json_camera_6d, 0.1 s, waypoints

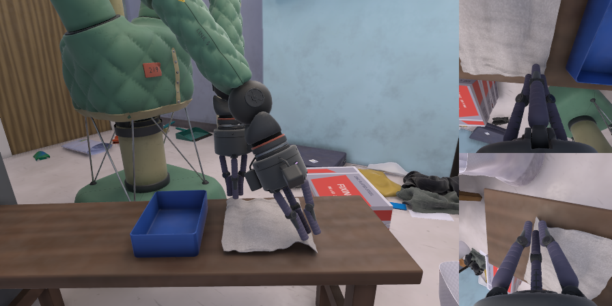R 137 134 501, 41 91 0, -77 35 -53, 14. L 13 88 657, 5 98 19, -85 14 -51, 14. Camera 674, -5 -94 -33
{"right": {"position": [0.137, 0.134, 0.501], "rotation": [0.486, -0.218, -0.846, -0.769, 0.352, -0.533], "gripper": 0.014}, "left": {"position": [0.013, 0.088, 0.657], "rotation": [0.526, 0.135, -0.840, -0.849, 0.139, -0.510], "gripper": 0.014}}

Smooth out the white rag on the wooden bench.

{"right": {"position": [0.139, 0.154, 0.506], "rotation": [0.450, -0.276, -0.849, -0.766, 0.370, -0.526], "gripper": 0.014}, "left": {"position": [0.014, 0.108, 0.664], "rotation": [0.511, 0.085, -0.855, -0.858, 0.108, -0.502], "gripper": 0.014}}
